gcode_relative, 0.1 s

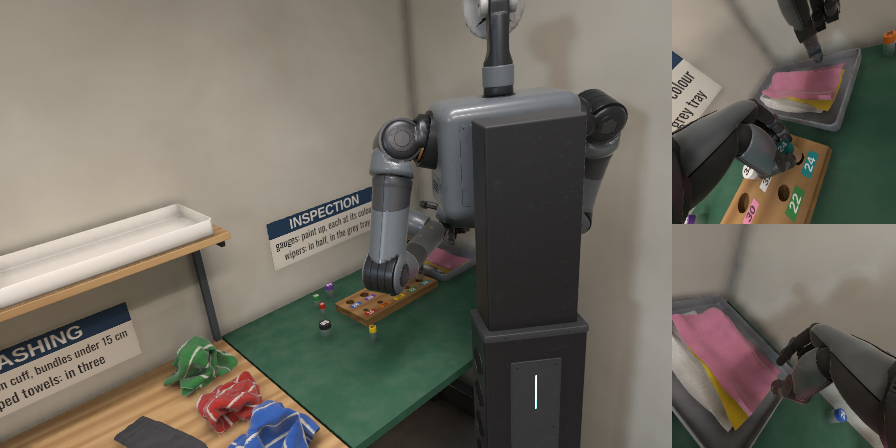R 512 6 113, 10 6 -99, 82 -56 5, 11, tips 17 27 124, 25 66 125, 6 43 74, -13 40 67. L 406 148 72, 0 -1 -100, -100 1 0, 15, tips 17 -30 123, 25 -62 125, 6 -61 124, -14 -43 56. Base. Camera -1007 341 770, 94 4 -34, -1 -99 -13

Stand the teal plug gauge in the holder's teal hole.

T1 G91 G1 X0.0 Y0.0 Z0.0 A0.0 B0.0 C0.0 S11.7
T2 G91 G1 X-0.3 Y0.9 Z-1.4 A-0.3 B-0.4 C0.0 S0.0
